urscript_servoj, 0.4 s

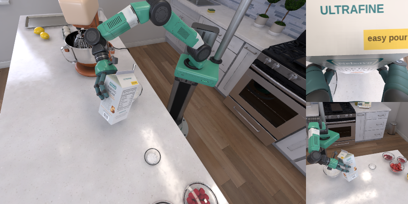R joints 50 49 69 54 78 -56, 585 -319 181, 55 57 -61, 83 -37 41, 90, tips 18 -55 146, 18 51 147, -18 51 147, -18 -55 146. Torso joints 835. Camera 942 -56 652, -62 -14 -77, -32 94 9
servoj([0.8733, 0.8487, 1.1972, 0.9350, 1.3624, -0.9843])
rq_move(73)
set_thumb([0.018, -0.055, 0.146])
set_index([0.018, 0.051, 0.147])
set_middle([-0.018, 0.051, 0.147])
set_ring([-0.018, -0.055, 0.146])
set_torso([0.835])

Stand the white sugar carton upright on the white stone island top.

servoj([0.7430, 0.7686, 1.3584, 0.8585, 1.3523, -0.7427])
rq_move(103)
set_thumb([0.018, -0.033, 0.146])
set_index([0.018, 0.022, 0.144])
set_middle([-0.018, 0.022, 0.144])
set_ring([-0.018, -0.022, 0.144])
